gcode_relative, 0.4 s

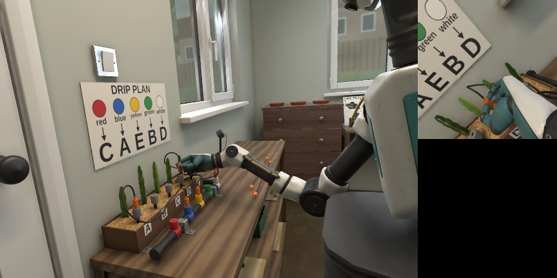R 716 -189 142, 50 85 -17, 86 -51 -2, 2, tips 18 34 106, 18 57 108, 7 46 62, -11 44 55, -23 42 50. Base. Camera 165 540 409, 48 -86 -18, -88 -47 -8

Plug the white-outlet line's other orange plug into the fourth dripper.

G91 G1 X3.0 Y-0.4 Z-5.4 A-6.6 B-1.1 C0.1 S0.0
